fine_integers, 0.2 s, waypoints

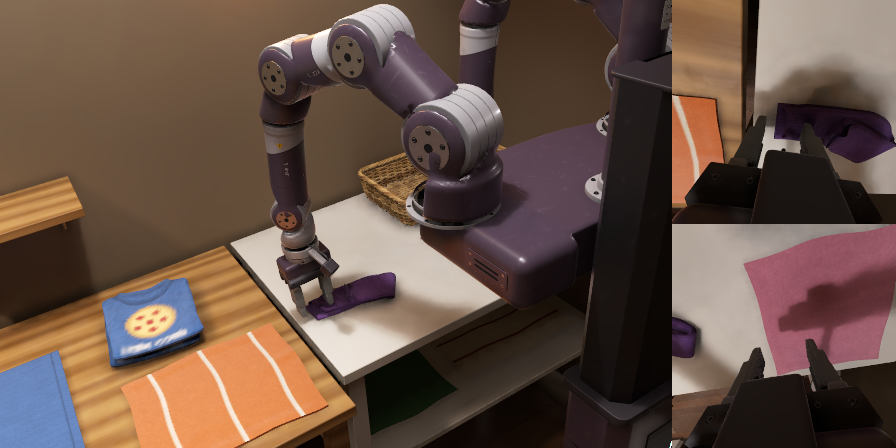R 344 -82 104, 0 0 -100, -1 -100 0, 60. L 380 287 28, 0 -8 -100, -2 -100 8, 50. Base. Camera -541 664 806, 77 -37 -52, -49 -87 -10
34431,-8183,10424,-31383,84,-72,6007,37991,28678,2828,30639,-267,-38,4957,0,0,0

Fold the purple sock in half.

34421,-8199,10419,-31381,87,-65,6007,37952,28706,1524,30594,-137,68,4957,-1,1,1
